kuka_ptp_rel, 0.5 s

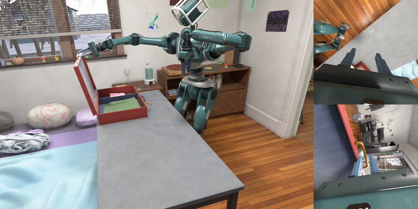R joints 101 34 -101 60 -149 48 -15, 783 -346 447, 90 -34 -26, 25 -8 97, 21. L joints 120 67 -102 112 106 -100 -25, 394 313 363, 0 0 -100, 94 34 0, 59. Torso joints 455. Base. Camera 1198 1139 666, -53 -75 -40, -80 59 -5

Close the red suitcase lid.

R: PTP_REL {A1 -2.15, A2 -5.55, A3 0.42, A4 -12.91, A5 2.76, A6 -6.57, A7 -4.19}
